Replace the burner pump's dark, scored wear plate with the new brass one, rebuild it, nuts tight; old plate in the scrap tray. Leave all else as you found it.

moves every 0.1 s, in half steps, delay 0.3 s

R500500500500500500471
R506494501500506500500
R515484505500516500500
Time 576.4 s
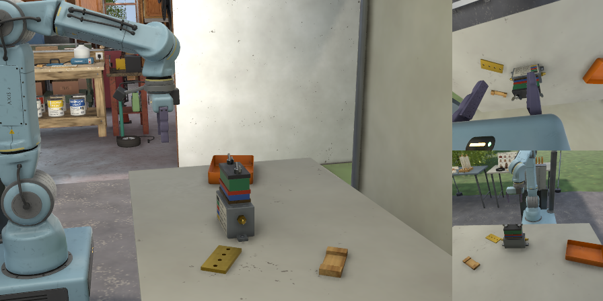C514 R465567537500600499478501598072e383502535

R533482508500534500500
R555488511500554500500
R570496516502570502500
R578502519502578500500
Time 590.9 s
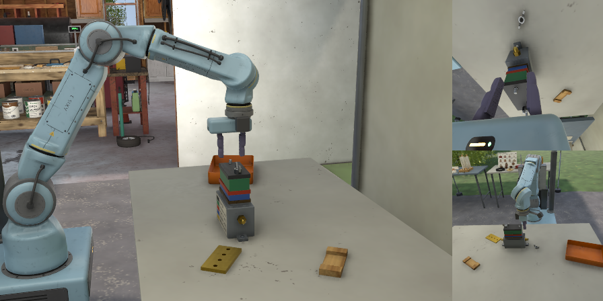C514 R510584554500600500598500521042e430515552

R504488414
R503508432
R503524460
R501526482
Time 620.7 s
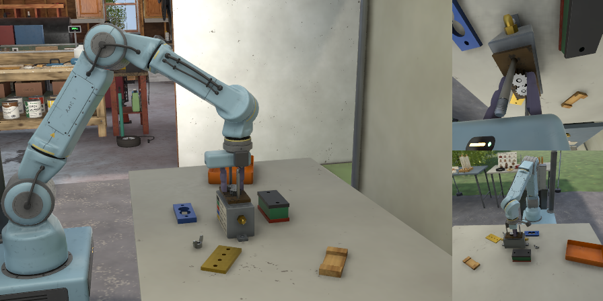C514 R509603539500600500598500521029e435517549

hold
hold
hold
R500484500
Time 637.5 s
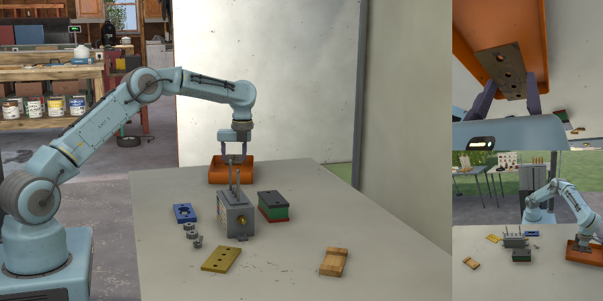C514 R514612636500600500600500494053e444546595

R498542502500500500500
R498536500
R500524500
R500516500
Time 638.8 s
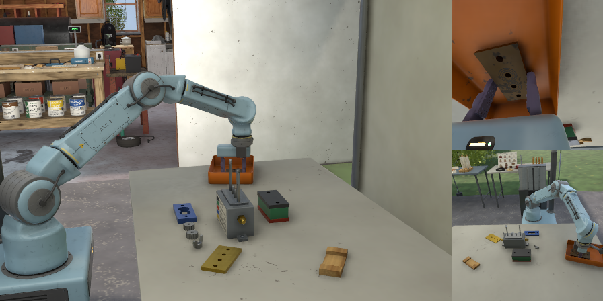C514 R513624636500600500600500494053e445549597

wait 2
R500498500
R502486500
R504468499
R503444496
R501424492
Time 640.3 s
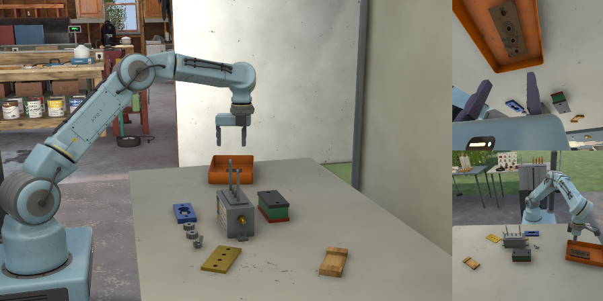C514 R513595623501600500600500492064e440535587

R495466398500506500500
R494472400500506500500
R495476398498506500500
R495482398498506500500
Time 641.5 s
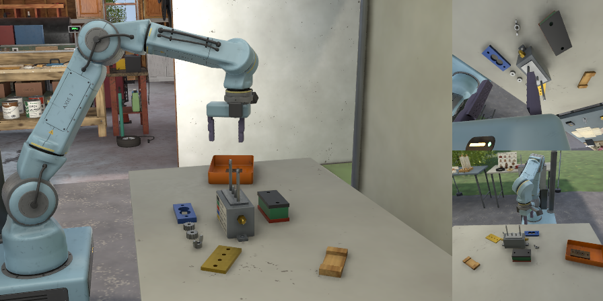C514 R510577556500600500598500479064e428514556

R495522398498506500500
R494526400500504500500
R496532400500504500500
R496542404500506500500
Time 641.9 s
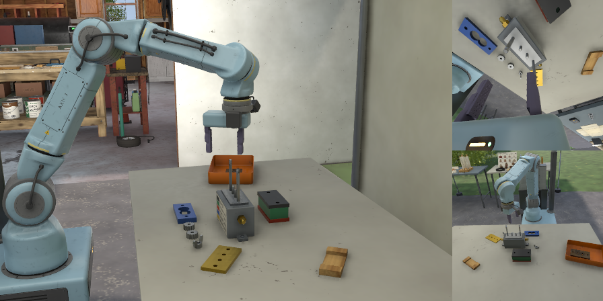C514 R509579532501600500597500474064e429514548

R497552410500506500500
R496560414500506500500
R496572424
R498582439498504500500
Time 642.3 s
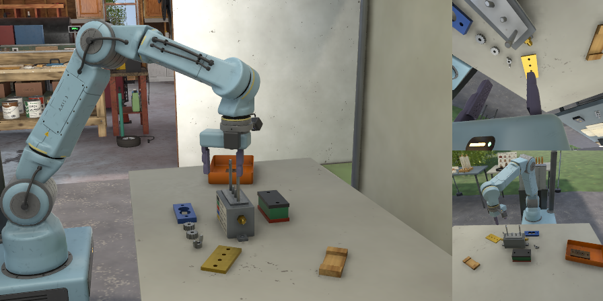C514 R507587510500600500596500471064e434516541

R498588453
R499586469
R499568484
R499544494
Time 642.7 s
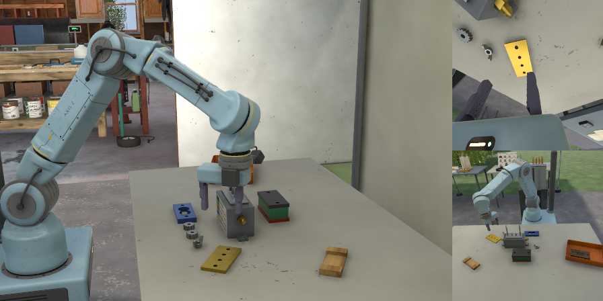C514 R507602494500600500595500468064e442521534

R500522500
hold
hold
hold
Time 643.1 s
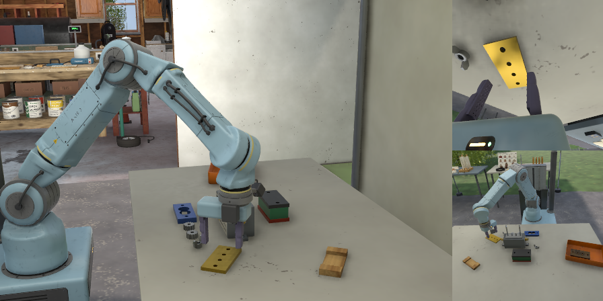C514 R506617489500600500594500467064e448526531

R500514500
R498528500
R494532501
R492524501
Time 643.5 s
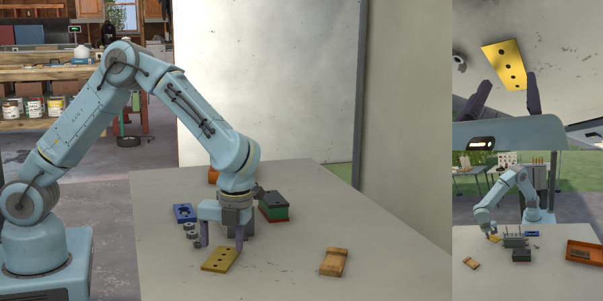C514 R506618489500600500594500467064e449526531

R494512501
hold
hold
R500500500500500500494
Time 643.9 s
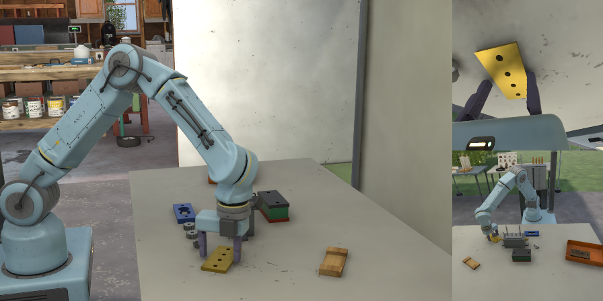C514 R505624489500600500595500467064e450528531

hold
hold
hold
R500500500500500500485
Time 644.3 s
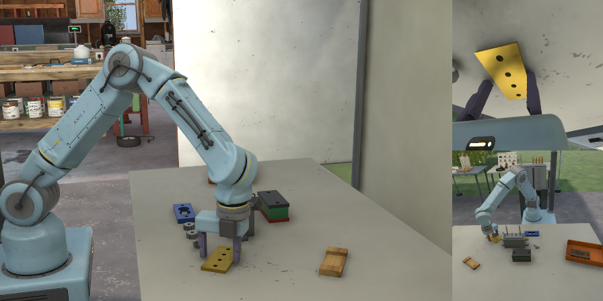C514 R505624489500600500595500467059e450528531

hold
hold
hold
hold
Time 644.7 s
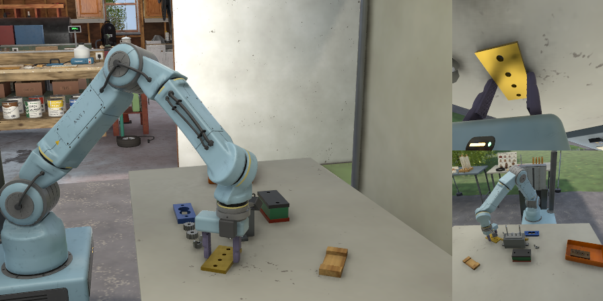C514 R505624489500600500595500467053e450528531

hold
R500482500
R500462500
R500432502
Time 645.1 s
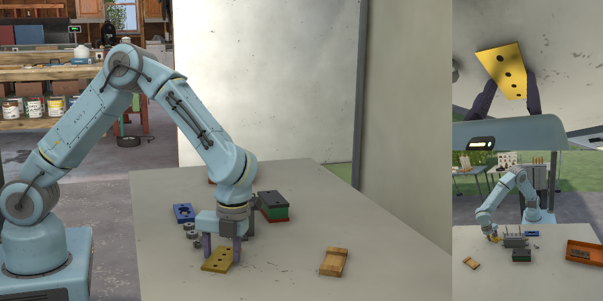C514 R505624489500600500595500467053e450528531

R501408508500498500500
R503398521500494500500
R505400531500490502500
R507408546502484502500
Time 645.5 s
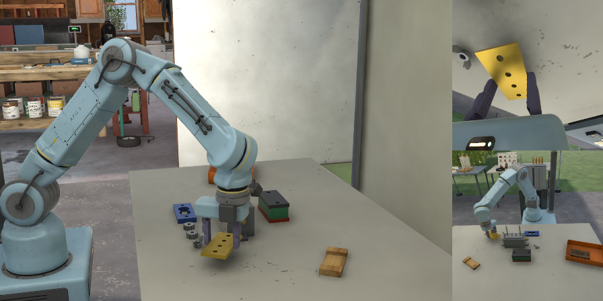C514 R505614490500600500595500467053e447525532

R509412558502480500500
R511422569500478500500
R513432579500474500500
R516442588500470500500
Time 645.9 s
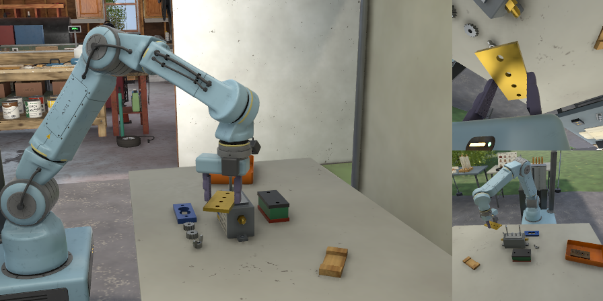C514 R506592498500600500597500477053e438518535

R515454594500468500500
R516472598500468500500
R516488598500468500500
R513514579500474500500
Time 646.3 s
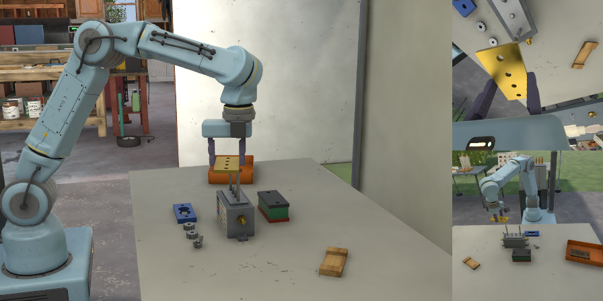C514 R509578516500600500600500497053e432515540

R509532554500482500500
R506536527
R501530508
R498514500
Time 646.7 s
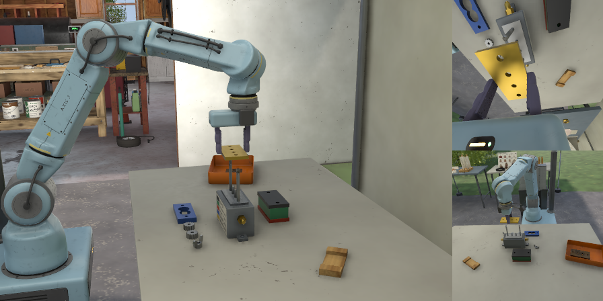C514 R512578535500600500598500519053e431515546

hold
R500498500
hold
hold
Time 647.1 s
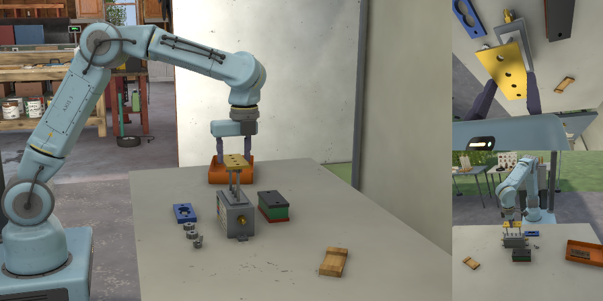C514 R513584537500600500598500521053e433515548

R500498500500498502500
hold
R500502500
R498506500
R498508500
R500506500
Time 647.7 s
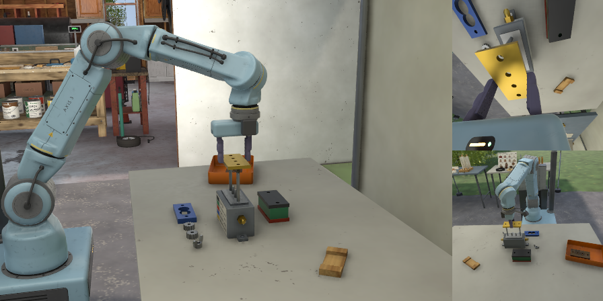C514 R513584537500600500598500522053e433516548

R500506500
R500508500
R500508500
R500506500
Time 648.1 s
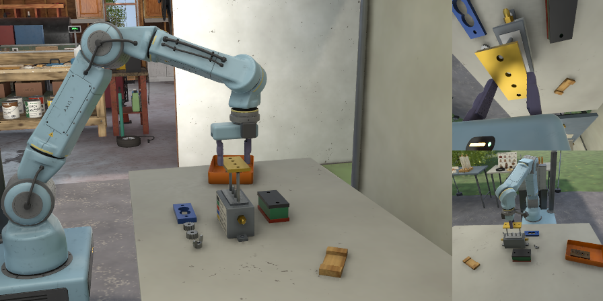C514 R513586537500600500598500522053e433516548

hold
R498500500
hold
hold
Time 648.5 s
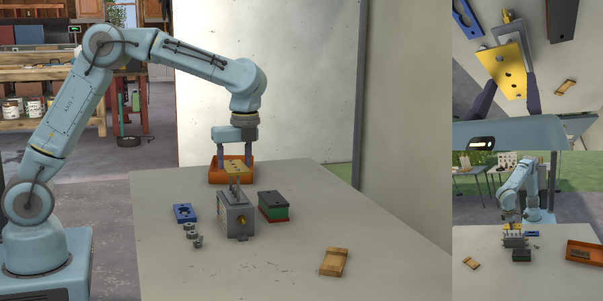C514 R513588537500600500598500522053e434516548

R500510500
R500522500
R500528500
R500528500
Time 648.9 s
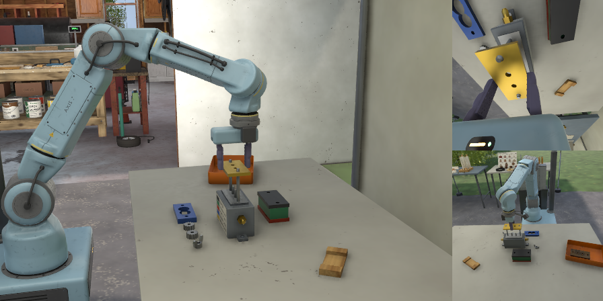C514 R513588537500600500598500521053e434516548

R500530500
R500530500
R498526500
R500520500
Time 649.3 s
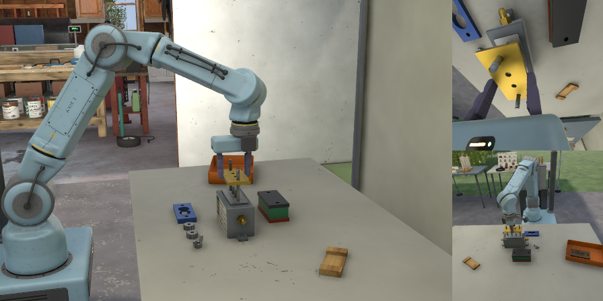C514 R513594537500600500598500522053e436517548

R500518500
R500518500
R500516500
R498512500
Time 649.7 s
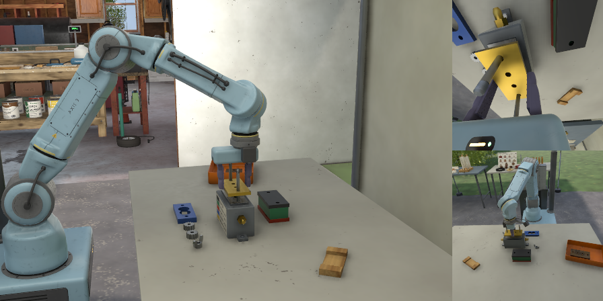C514 R513600537500600500598500522053e437518549

R498506500
R500502500
R500502500
hold
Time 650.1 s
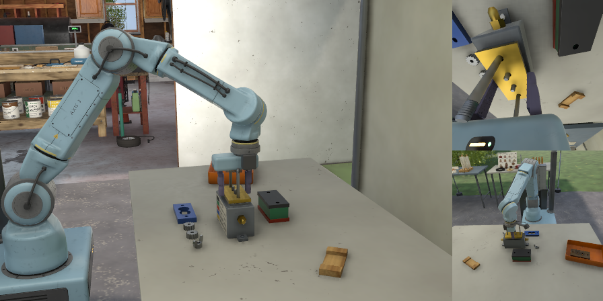C514 R513604537500600500598500522053e439519549

R500498500
hold
hold
hold
R500500500500500500511
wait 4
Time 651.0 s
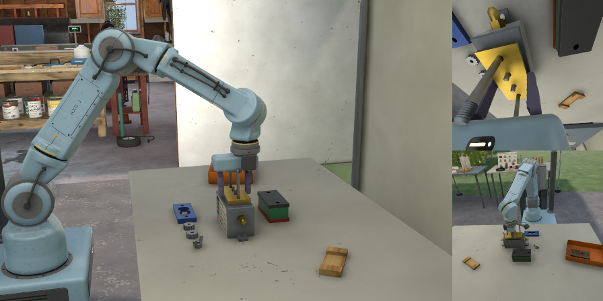C514 R513604537500600500598500522054e439519549

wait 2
R502492500
R506480501
R491462492
R466450482500500500473
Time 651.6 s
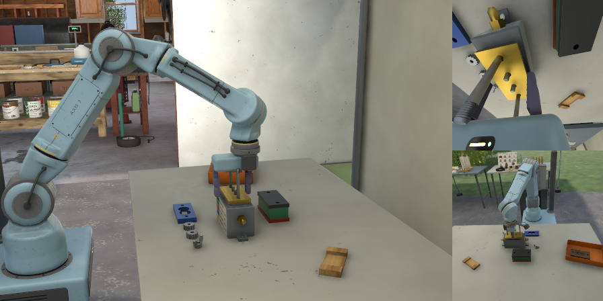C514 R513604537500600500598500522064e439519549

R438466469
R419496460
R412528455
R419552460
